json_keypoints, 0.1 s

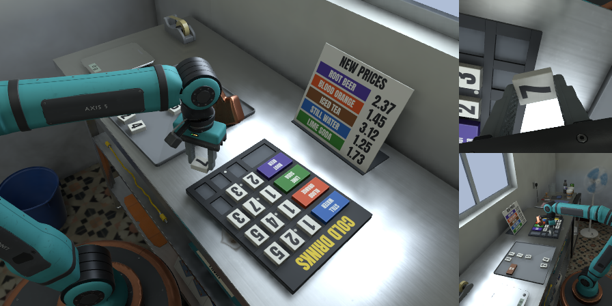R 394 -125 75, 0 1 -100, -44 90 1, 43. Camera 32 -649 730, 46 54 -70, 76 -65 0
{"arm": {"points": [394.3, -126.7, 195.4, 407.9, -153.3, 75.0, 380.3, -97.1, 75.8]}}

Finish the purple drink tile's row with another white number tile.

{"arm": {"points": [380.4, -193.8, 185.8, 384.4, -219.9, 65.8, 376.5, -167.7, 65.8]}}
